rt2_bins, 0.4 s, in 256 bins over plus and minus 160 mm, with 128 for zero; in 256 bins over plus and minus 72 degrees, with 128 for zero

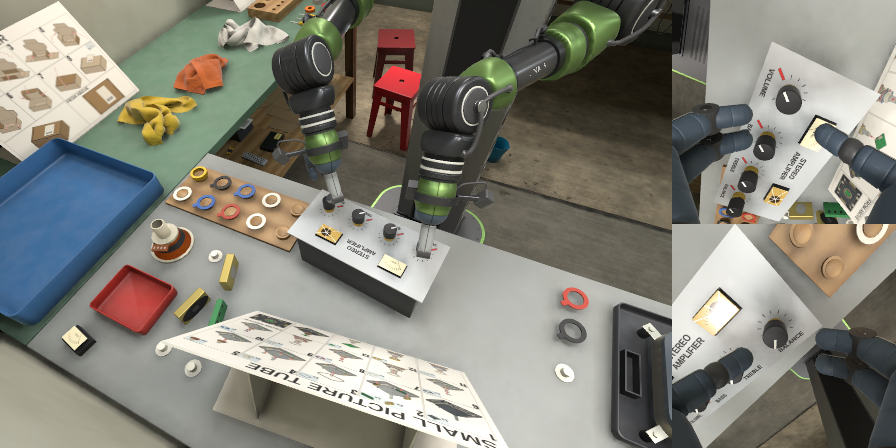R 452 -95 173, -3 -4 -100, -59 -80 5, 48, tips 0 -33 130, 12 32 131, -12 32 131. L 452 115 174, -4 -2 -100, 94 33 -5, 47, tips 0 33 130, 12 -32 131, -12 -32 131. Base. Camera 823 192 703, -47 -34 -81, -54 84 -4

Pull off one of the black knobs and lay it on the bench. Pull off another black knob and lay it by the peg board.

0 131 130 127 128 128 128 158 128 128 128 128 128 128 128 128 128 131 130 127 128 128 128 159 128 128 128 128 128 128 128 128 128 128 128 128
